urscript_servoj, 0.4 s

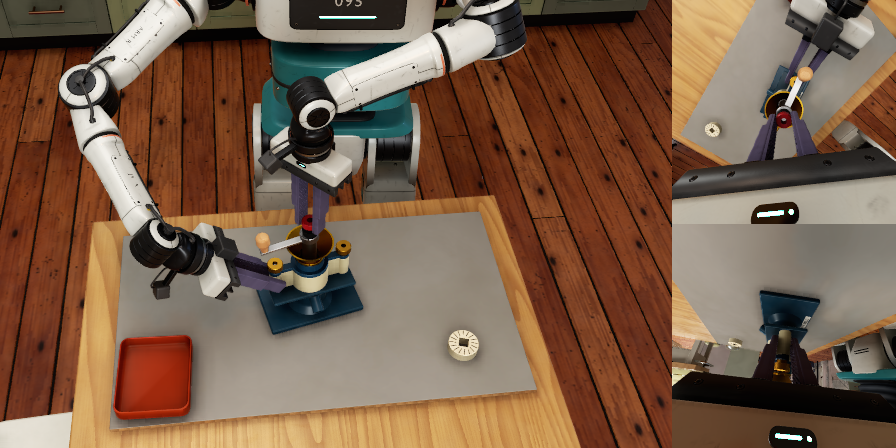R joints 66 45 -85 73 -52 70 -94, 464 -134 105, -22 72 -66, -95 -30 0, 22. L joints 110 -3 -109 76 -65 77 34, 444 -70 240, 0 0 -100, -63 -78 0, 26. Torso joints 387. Base. Camera 1342 -95 1254, -66 5 -75, 4 100 3
servoj([1.1437, 0.7791, -1.4809, 1.2820, -0.9124, 1.2195, -1.6480]) # right
rq_move(210) # right
servoj([1.9183, -0.0548, -1.9004, 1.3326, -1.1374, 1.3368, 0.5975]) # left
rq_move(202) # left
set_torso([0.387])
set_base([0.000, 0.000, 0.0000])

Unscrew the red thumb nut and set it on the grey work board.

servoj([1.1445, 0.7779, -1.4812, 1.2788, -0.9115, 1.2247, -1.6482]) # right
rq_move(255) # right
servoj([1.9856, -0.0800, -1.9901, 1.3340, -1.0359, 1.2691, 1.3085]) # left
rq_move(255) # left
set_base([0.000, 0.000, 0.0002])
